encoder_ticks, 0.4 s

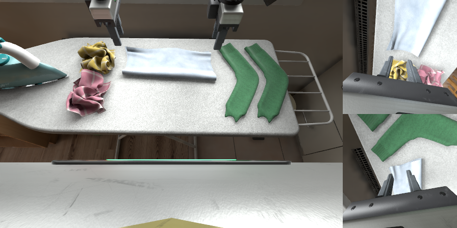R joints 98 28 -111 85 -82 74 -36, 499 -135 972, 0 -1 -100, -100 1 0, 36. L joints 94 31 -105 82 95 -78 -40, 514 160 973, 1 0 -100, -100 0 -1, 37. Torso joints 476. Base. Head 0 66. Camera 99 0 1325, 41 0 -91, 0 -100 0
3158,2370,788,3011,1118,2889,1643,36,3115,2402,853,2975,3126,1166,1587,37,476,0,0,2048,2048,2798

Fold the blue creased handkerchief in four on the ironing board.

3154,2347,795,3008,1110,2886,1605,36,3124,2440,853,3015,3123,1160,1612,37,476,0,0,2048,2048,2797
